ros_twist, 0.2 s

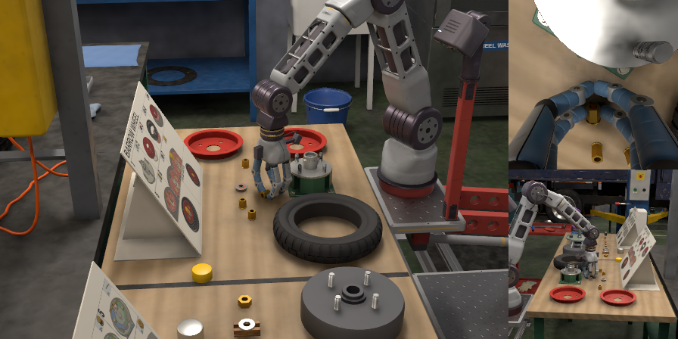R 733 216 15, 0 0 -100, -55 84 0, 0, tips 18 -5 146, 18 7 146, -18 15 147, -18 -16 147. Base. Camera 869 1739 866, -5 -89 -46, -100 6 -1

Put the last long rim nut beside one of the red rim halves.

twist: {linear: {x: -0.001, y: 0.000, z: 0.045}, angular: {x: 0.00, y: 0.00, z: 0.00}}
gripper: {position: 0.000}
thumb: {thumb_x: 0.000, thumb_y: 0.000, thumb_z: 0.000}
index: {index_x: 0.000, index_y: 0.000, index_z: 0.000}
middle: {middle_x: 0.000, middle_y: 0.000, middle_z: 0.000}
ring: {ring_x: 0.000, ring_y: 0.000, ring_z: 0.000}
cmd_vel: {linear: {x: 0.000, y: 0.000}, angular: {z: 0.00}}
